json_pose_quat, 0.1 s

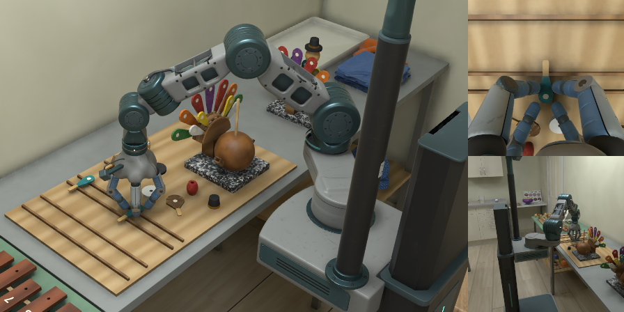R 500 221 40, 0 0 -100, 71 -70 0, 34, tips 0 -26 158, 27 0 158, 0 26 158, -27 0 157. Base. Camera -515 1151 1114, 51 -66 -56, -76 -64 6
{"arm": {"position": [0.500, 0.221, 0.040], "rotation": [0.001, -0.922, -0.387, 0.001], "gripper": 0.034, "thumb": [0.000, -0.026, 0.158], "index": [0.027, 0.000, 0.158], "middle": [0.000, 0.026, 0.158], "ring": [-0.027, 0.000, 0.157]}, "base": [0.000, 0.000, 0.000]}

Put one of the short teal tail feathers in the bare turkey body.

{"arm": {"position": [0.500, 0.221, 0.036], "rotation": [0.001, -0.922, -0.387, 0.000], "gripper": 0.025, "thumb": [0.000, -0.021, 0.158], "index": [0.022, 0.000, 0.158], "middle": [0.000, 0.021, 0.158], "ring": [-0.022, 0.000, 0.157]}}
